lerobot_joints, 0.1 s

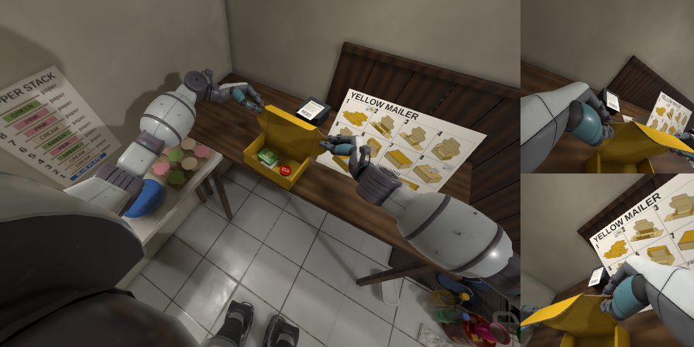R joints 47 48 -68 115 -4 -39 144, 653 -30 963, 34 84 -42, 90 -42 -11, 0, tips 22 48 153, 30 64 154, 4 66 154. L joints 38 35 -15 74 98 -66 9, 741 252 967, -21 -88 -42, -98 18 11, 0, tips 22 -49 153, 29 -65 155, 6 -67 154. Torso joints 555. Base. Camera 113 23 1521, 51 18 -84, 34 -94 0
{"right_j1.pos": 47.0, "right_j2.pos": 48.3, "right_j3.pos": -67.7, "right_j4.pos": 115.5, "right_j5.pos": -3.8, "right_j6.pos": -38.6, "right_j7.pos": 143.6, "right_grip.pos": 0, "right_thumb_x.pos": 21.5, "right_thumb_y.pos": 48.0, "right_thumb_z.pos": 152.5, "right_index_x.pos": 29.8, "right_index_y.pos": 64.4, "right_index_z.pos": 154.3, "right_middle_x.pos": 4.4, "right_middle_y.pos": 65.6, "right_middle_z.pos": 153.6, "left_j1.pos": 37.8, "left_j2.pos": 35.0, "left_j3.pos": -14.9, "left_j4.pos": 74.5, "left_j5.pos": 98.2, "left_j6.pos": -65.7, "left_j7.pos": 9.2, "left_grip.pos": 0, "left_thumb_x.pos": 22.3, "left_thumb_y.pos": -49.1, "left_thumb_z.pos": 152.5, "left_index_x.pos": 29.2, "left_index_y.pos": -65.5, "left_index_z.pos": 154.7, "left_middle_x.pos": 6.0, "left_middle_y.pos": -66.8, "left_middle_z.pos": 153.5, "t1.pos": 554.7, "forward.pos": 0.0, "left.pos": 0.0, "turn_left.pos": 0.0}

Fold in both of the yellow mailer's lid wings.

{"right_j1.pos": 43.2, "right_j2.pos": 44.3, "right_j3.pos": -65.5, "right_j4.pos": 118.2, "right_j5.pos": -10.6, "right_j6.pos": -53.0, "right_j7.pos": 147.5, "right_grip.pos": 0, "right_thumb_x.pos": 25.6, "right_thumb_y.pos": 81.5, "right_thumb_z.pos": 135.8, "right_index_x.pos": 28.5, "right_index_y.pos": 40.9, "right_index_z.pos": 142.7, "right_middle_x.pos": 6.2, "right_middle_y.pos": 54.1, "right_middle_z.pos": 147.7, "left_j1.pos": 31.1, "left_j2.pos": 36.9, "left_j3.pos": -13.1, "left_j4.pos": 84.0, "left_j5.pos": 91.9, "left_j6.pos": -54.4, "left_j7.pos": 19.2, "left_grip.pos": 0, "left_thumb_x.pos": 25.8, "left_thumb_y.pos": -82.7, "left_thumb_z.pos": 136.2, "left_index_x.pos": 28.1, "left_index_y.pos": -41.1, "left_index_z.pos": 142.6, "left_middle_x.pos": 6.6, "left_middle_y.pos": -56.3, "left_middle_z.pos": 148.0, "t1.pos": 553.9, "forward.pos": -0.2, "left.pos": 0.0, "turn_left.pos": 0.0}
